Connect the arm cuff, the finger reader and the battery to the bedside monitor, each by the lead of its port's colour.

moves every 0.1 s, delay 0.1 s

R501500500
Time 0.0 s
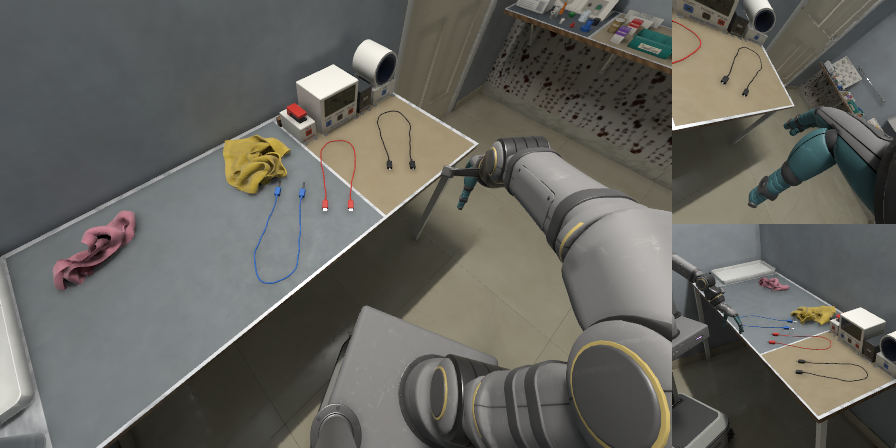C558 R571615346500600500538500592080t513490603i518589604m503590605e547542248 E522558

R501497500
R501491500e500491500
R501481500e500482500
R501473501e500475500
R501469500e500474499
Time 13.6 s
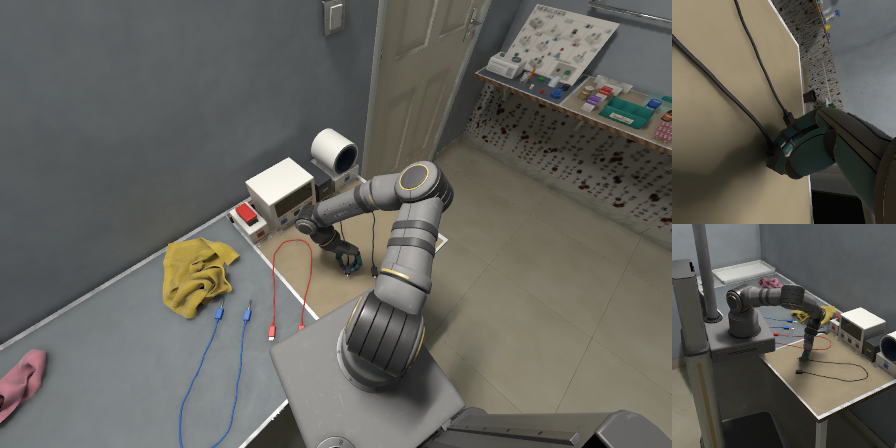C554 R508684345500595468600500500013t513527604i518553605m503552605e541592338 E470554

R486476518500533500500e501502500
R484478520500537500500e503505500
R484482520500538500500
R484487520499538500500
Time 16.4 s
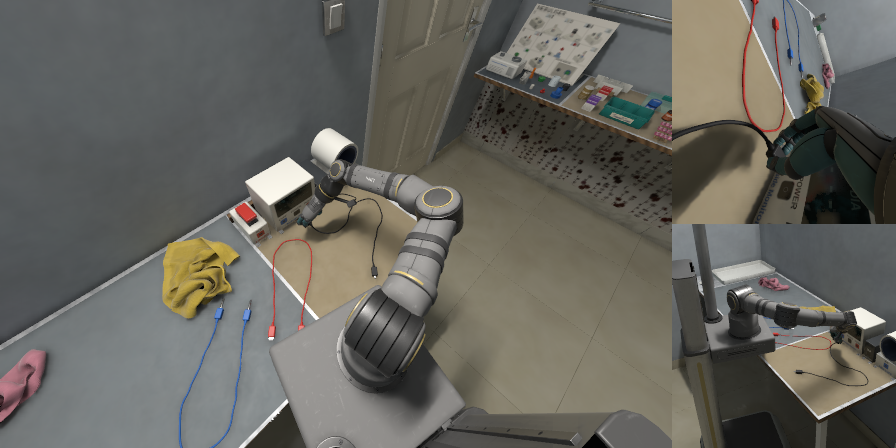C554 R477677382477594523428500430013t512526605i518552605m503552605e552606335 E470554

R492509511501498499500
R489510515
R489509515
R489506513500499500500
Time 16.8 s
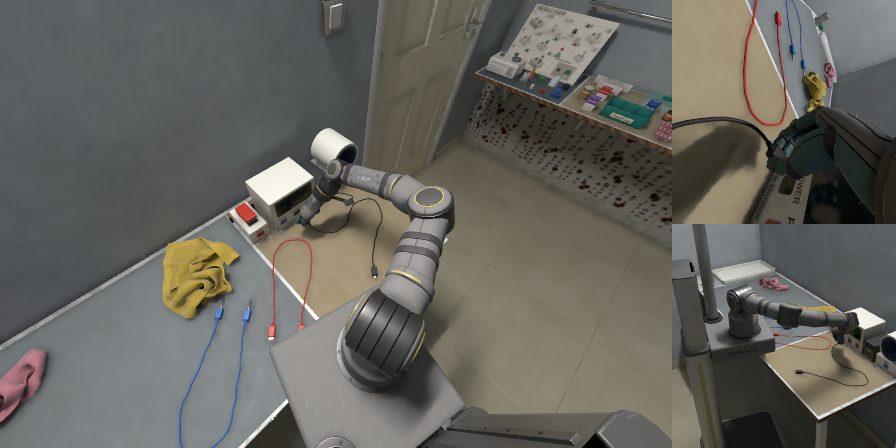C554 R475679386477595523430500429013t512526605i518552605m503552605e548608338 E470554

R492503509
R494500507
hold
hold
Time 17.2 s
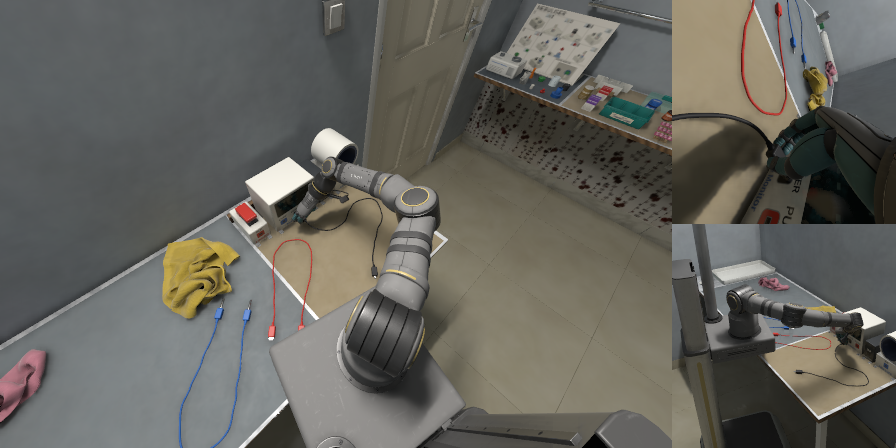C554 R471681389477595523430500428013t512526605i518552605m503552605e542611340 E470554

hold
R499500500
R498500501
R498500503
R498500504
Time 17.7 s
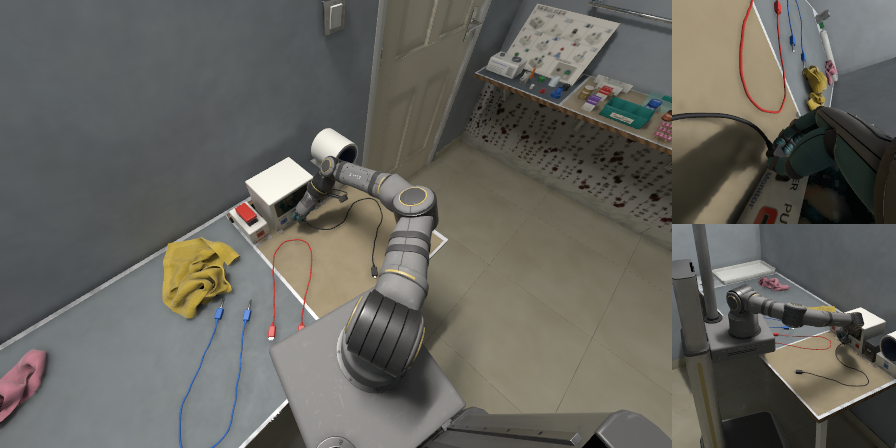C554 R471681390477595523430501428013t512526605i518552605m503552605e542611340 E470554

R498499504
Rt501513497i499494498
R499500503t501515495i499493497m501493497
Rt501516495i499491497m501492497
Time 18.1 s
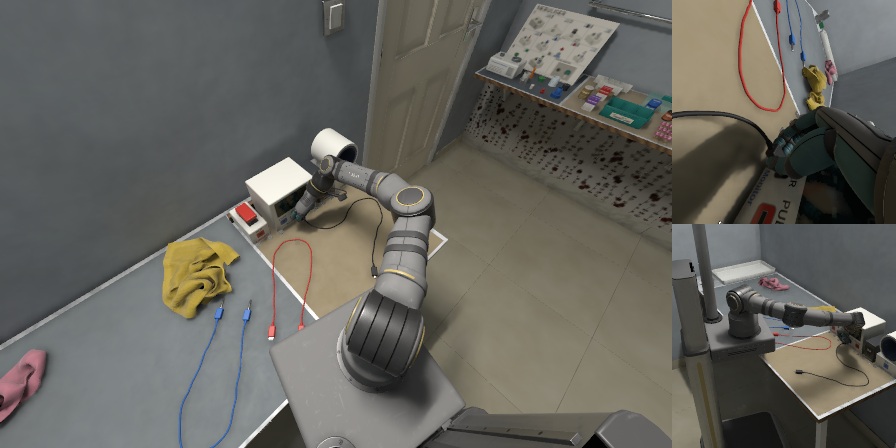C554 R470681391477595523430500428013t513526605i518552605m503552605e540611341 E470554

R499500502t501518494i499490497
hold
hold
Rt502529487i499482492m500487494
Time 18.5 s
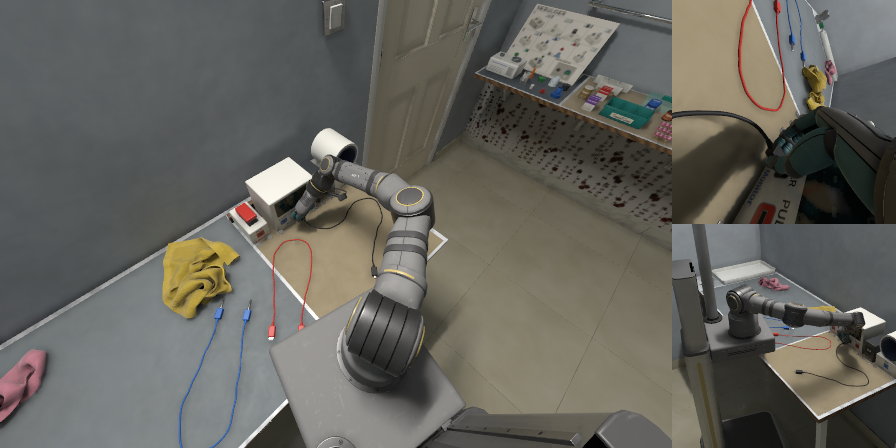C554 R470681391477595523430500428013t513527605i517553605m504552605e540611341 E470554

Rt505542473i499472485m500482490
Rt506544469i500470482m500481489
R499500503t506544469m500481489
R499500504
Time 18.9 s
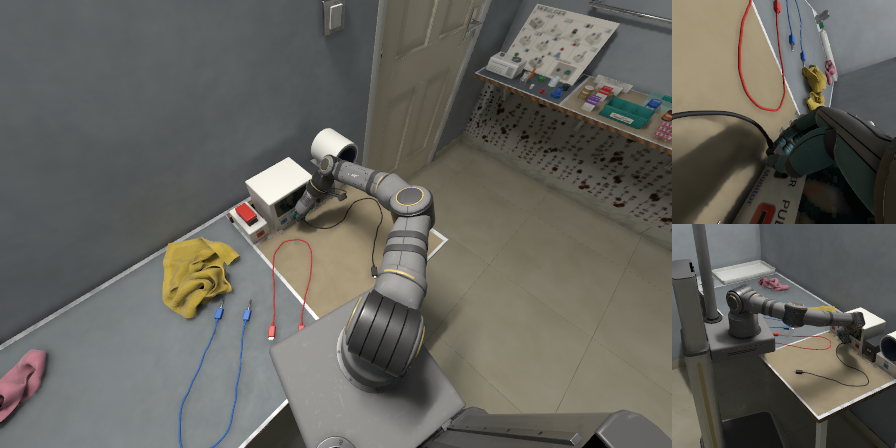C554 R470681391477595523430500428011t514528604i517552605m503551604e540611341 E470554

R499500506m501480489
R498501508
R497501509
R496501511
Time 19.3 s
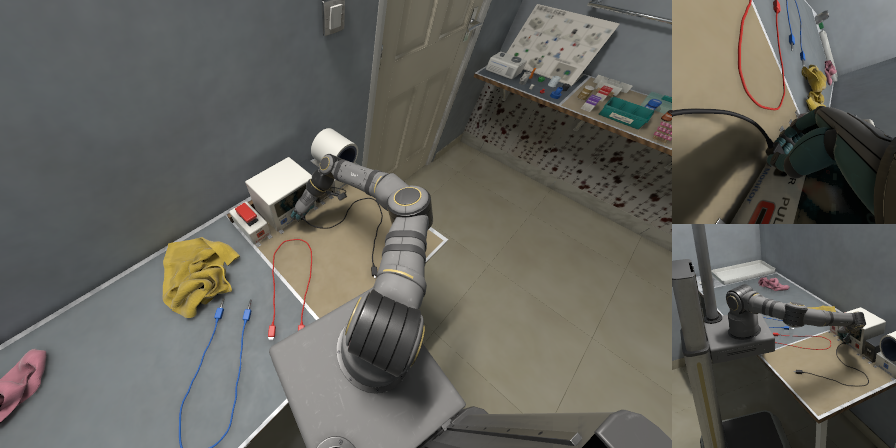C554 R470681392477595522431500428011t514529604i517552605m504552605e539612342 E470554

R496501513501501500500
R496501514t506543468i499469482m501482491
R496501514
hold
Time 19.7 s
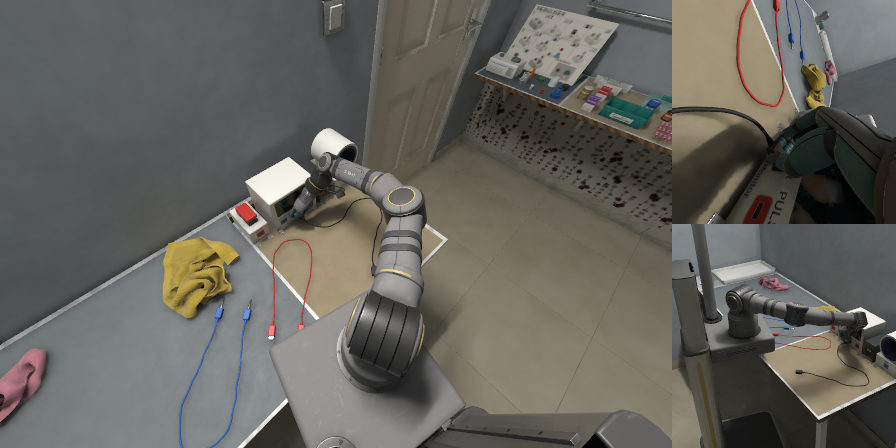C554 R469681394477595522431500427010t515530604i518554605m500553605e536613343 E470554

hold
hold
R498501508t505540472i498469484m505482492
R499501504t503535478i498473487m504484493
R500500500t501529484i498478490m503486494
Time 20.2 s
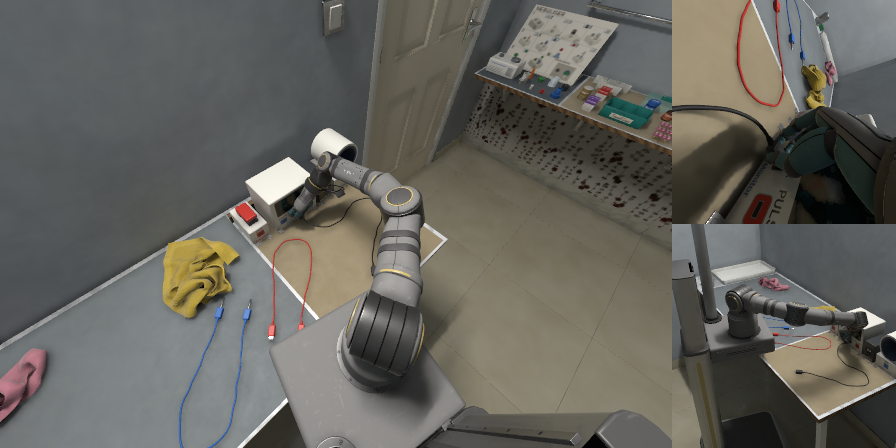C554 R469681394477595522432500427010t516531603i518554605m501553605e535613343 E470554

R502501497t499525488i498481492m499487495
R502501497t499523490i496483494m501489496
R503501497t499518493i495488496m500492497
Rt501507498i501496499m500497499
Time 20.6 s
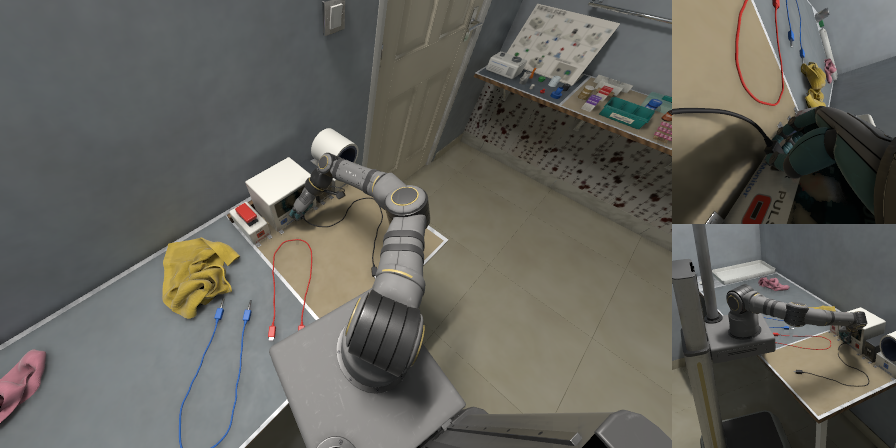C554 R469681393477594523430501428012t515528604i520553605m504553606e538612341 E470554

R501500499t502500500i504501500m500501500
Ri503502500m500502500
Rt502499499i502502500m500502500
Rt502499499i502502500m500503500
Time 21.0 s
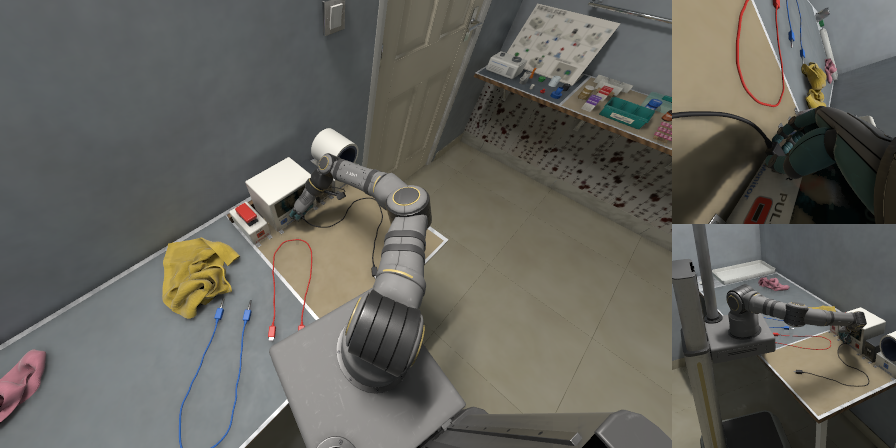C554 R469681392477594523430501428016t515526605i522555605m504555606e539612341 E470554

Rt501494500i501505500m500505500
Rt498491500i498507500m500505500
Rt497493500i497504500m500503499
Rt497497500i496500500
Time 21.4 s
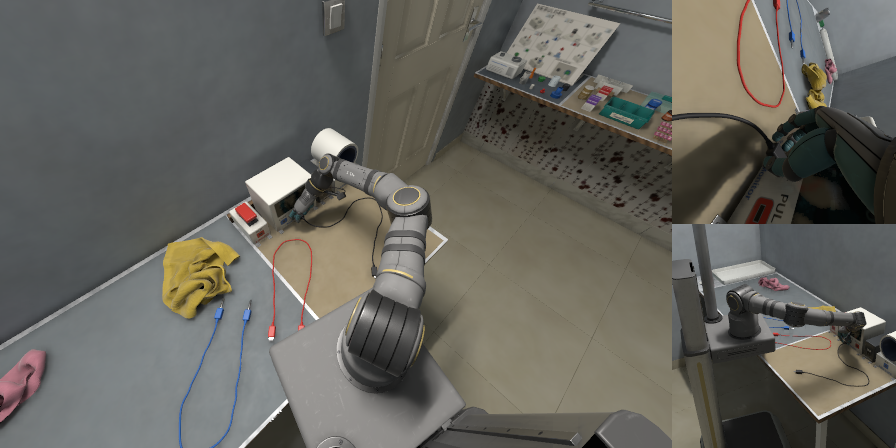C554 R469681392477594523430501428025t516522604i523559605m504559606e539612341 E470554

Ri496499500
Ri497499500
hold
Rt499500500
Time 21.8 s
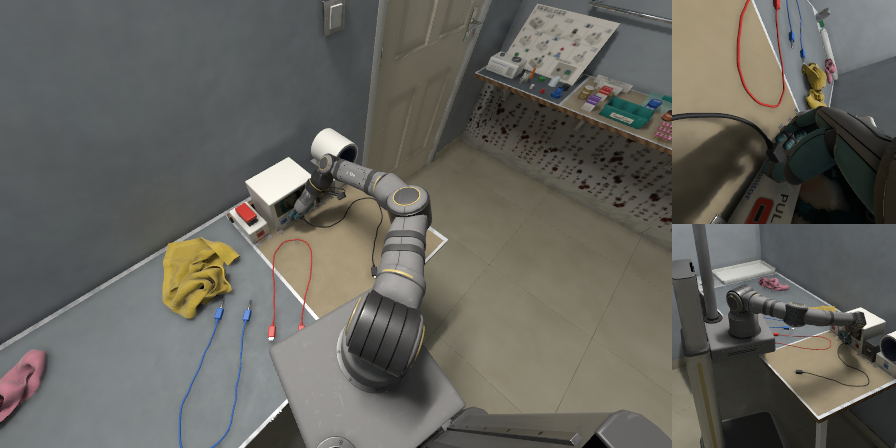C554 R469681392477594523430501428029t513519604i518560605m504560605e539611341 E470554

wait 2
R501497500
R501493499
R503485497500499500500
R506479493500498500500
R512476489500493500500
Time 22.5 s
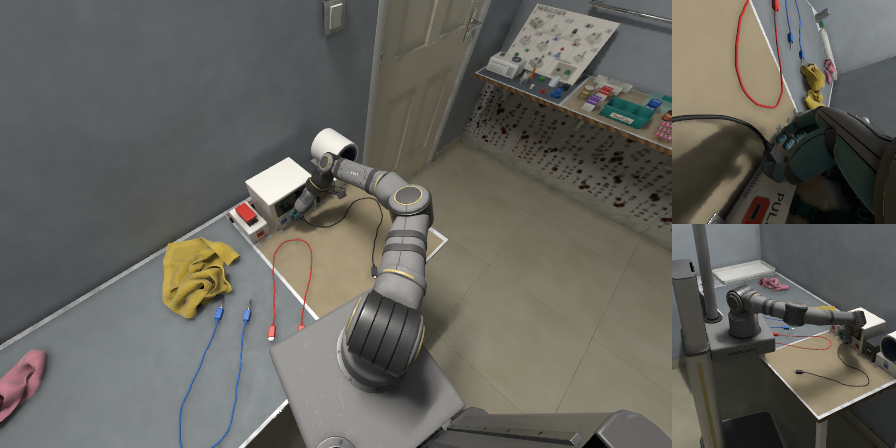C554 R470679392477594523430501428029t513519604i518560605m504560605e540610341 E470554

R517477486500487500500
R523484483500478500500
R527492480499471500500
R530498478499466500500
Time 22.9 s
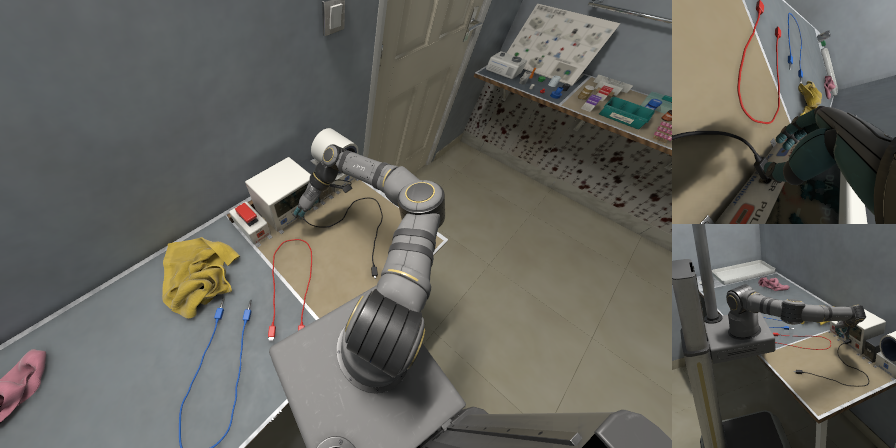C554 R475671387474594521441501419029t513519604i518560605m504560605e544606339 E470554

R531501478499464500500
R531502478500463500500
R532503478500462499500
R531502477500462499500
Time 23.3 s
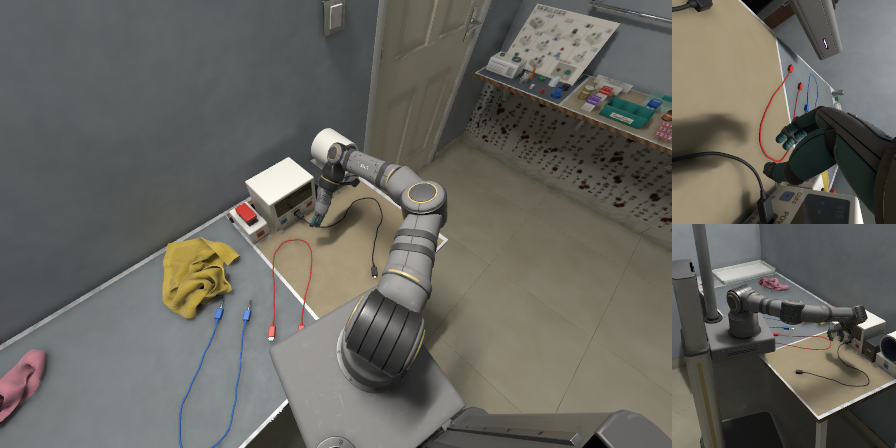C554 R486671379468594508479501402029t513519604i518560605m504560605e545606339 E470554

R531501477499462499500
R531501477499462500500e506496497
R531501478499462500500e507494496
R530501478500462499500e507487495
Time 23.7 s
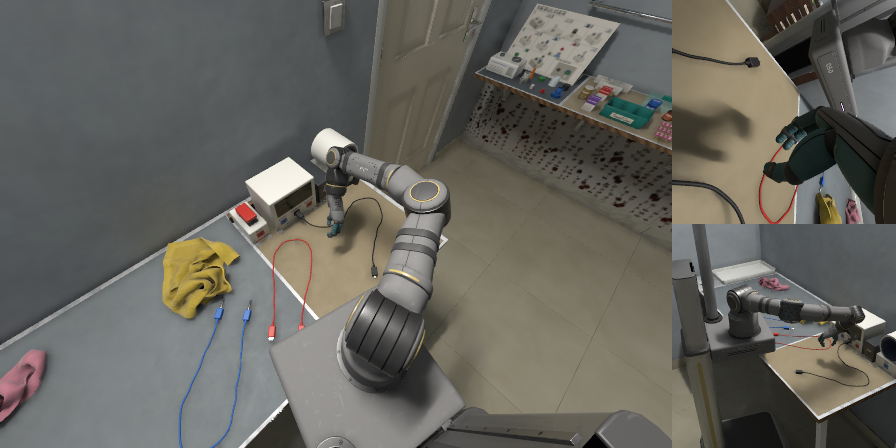C554 R497671371468594492525501403029t513519604i518560605m504560605e546604338 E470554

R530501477500462499500e505477494
R530501477500463499500e502468493
R530502477499463499500
R530502477500463499500
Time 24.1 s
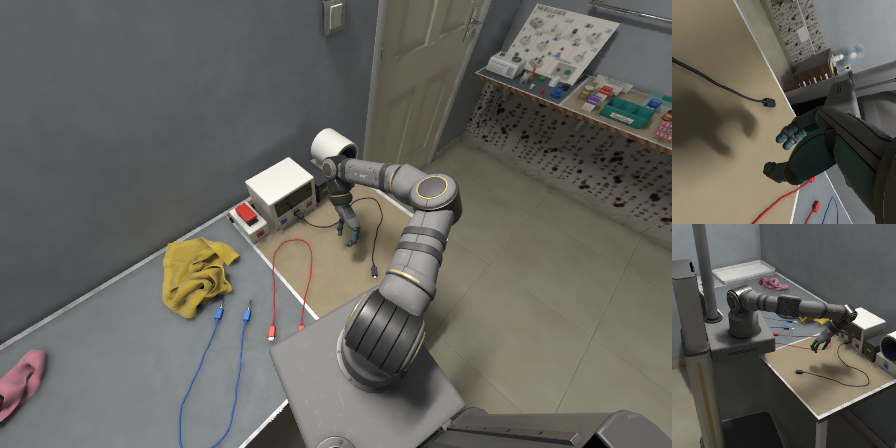C554 R508672362475595479566501425029t513519604i518560605m504560605e548597336 E470554

R529503477500463500500
R530505477500463500500
R529506477499463500500
R526506478499466499500e514486485
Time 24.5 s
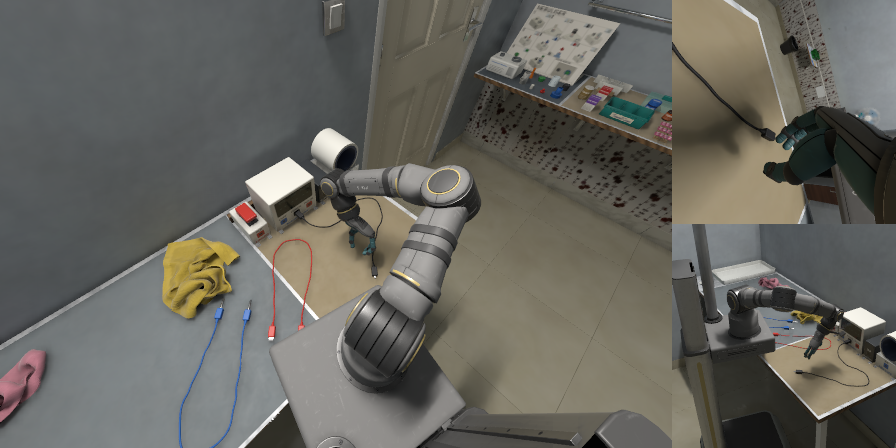C554 R519673354487595471592501461029t513519604i518560605m504560605e552589332 E470554

R523505481500470499500
R517504486500478500500
R511503491500485500500
R506501495500492500500
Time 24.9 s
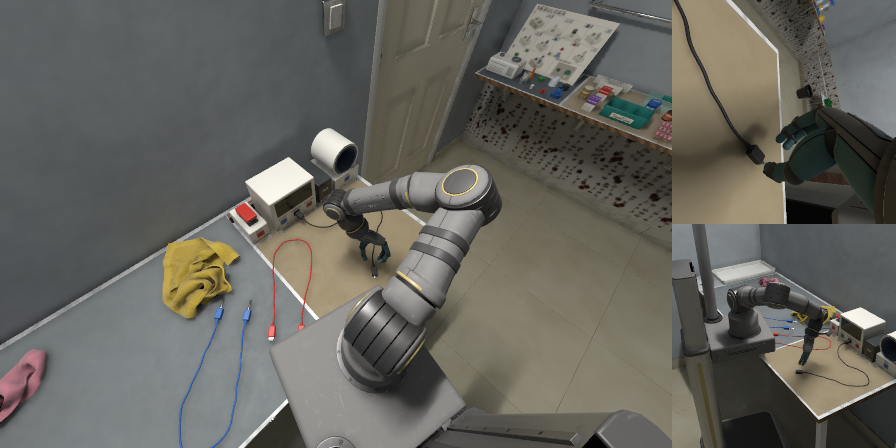C554 R527675347499595468600500498029t513519604i518560605m504560605e556584327 E470554

hold
hold
hold
R500505500
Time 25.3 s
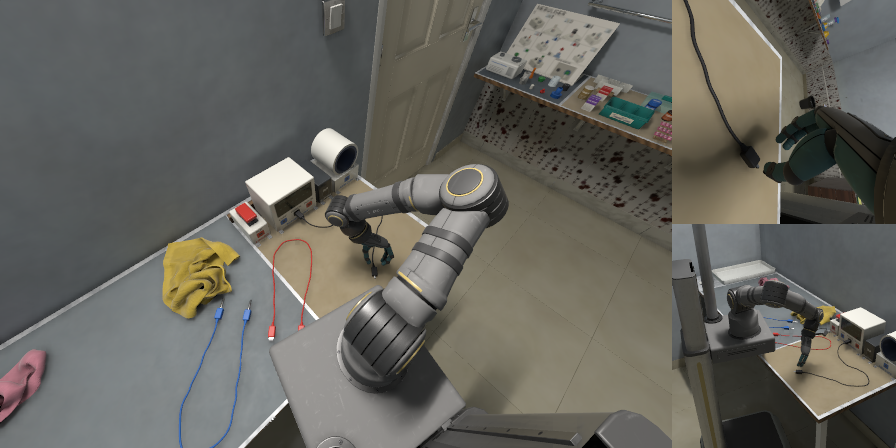C554 R529676345502595468600500506029t513519604i518560605m504560605e556583326 E470554

R500512500500501500500
R500520500
R500525499500501500500
R501525499
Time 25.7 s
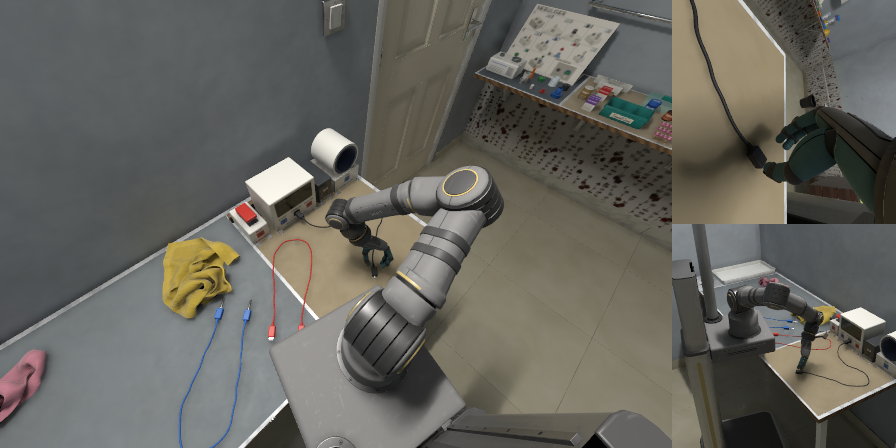C554 R529680345501595467600500505029t513519604i518560605m504560605e556585327 E470554

R501522499t500502500i500497500m500498500
R500515501t500504500i500495500m500496500e500513505
R499510500i500495500m500496500
R500505501t500504500i500495500m500496500
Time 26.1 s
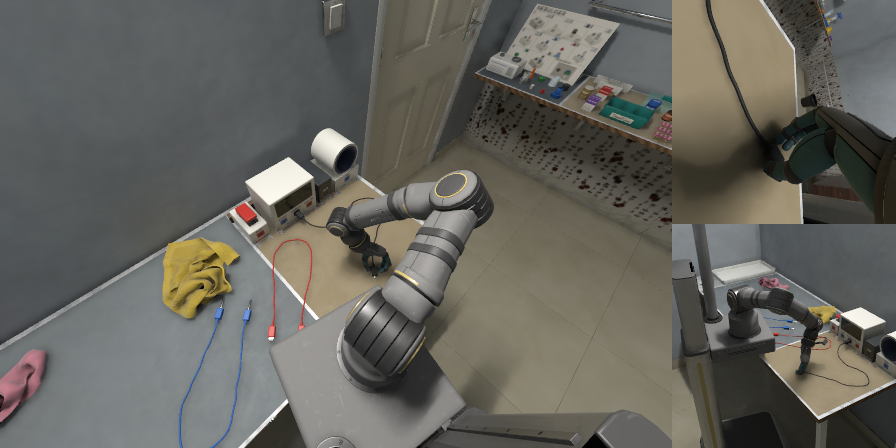C554 R529687345501595467600500504024t513521604i518557605m504558605e555590330 E470554

Rt500503500i500495500m500496500
Rt500503500i500495500m500496500
Rt500503500i500494500m500496500
Rt500503500i500493499m500496500
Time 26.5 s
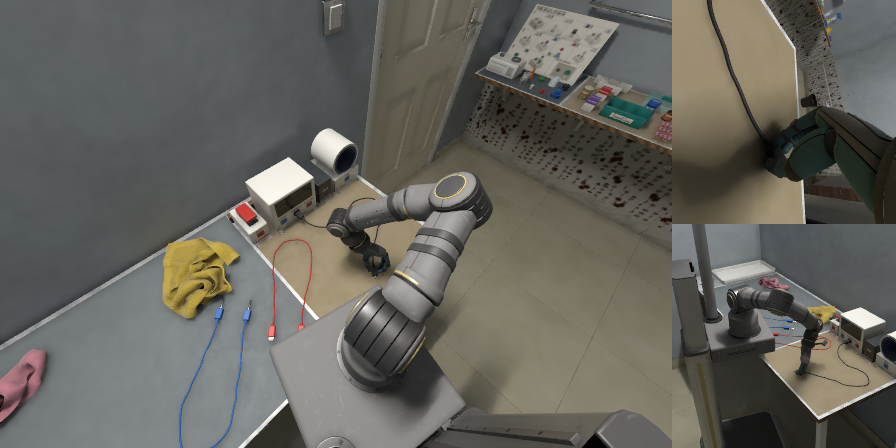C554 R530688345502595468600500504017t513524604i518553606m504553605e555592330 E470554

Rt500499500i500498499m500495500
Rt500506498i500494498m500499499
Rt501513496i500491497m500498498
Rt502519494i500488496m500497498
Rm500496498
